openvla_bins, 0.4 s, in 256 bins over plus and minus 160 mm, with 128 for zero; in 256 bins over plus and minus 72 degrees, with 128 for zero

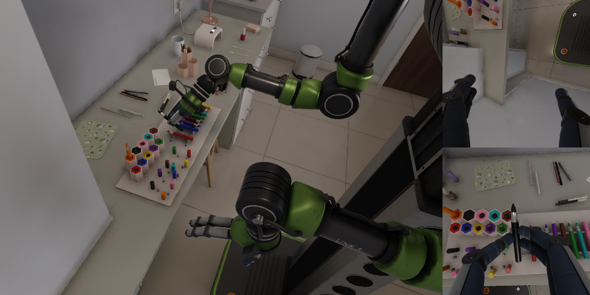R -164 -96 926, -61 37 70, 29 -71 64, 6, tips 0 -12 144, 12 11 146, -12 11 146. L 0 209 591, -54 44 72, 79 57 24, 126, tips 0 75 145, 12 -74 147, -12 -74 147. Base. Camera 785, 11 -66 -75

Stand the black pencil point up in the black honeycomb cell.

106 145 89 139 93 155 0 128 128 128 128 128 128 128 128 128 128 128 128 128 128 128 255 128 128 128 128 128 128 128 128 128 128 128 128
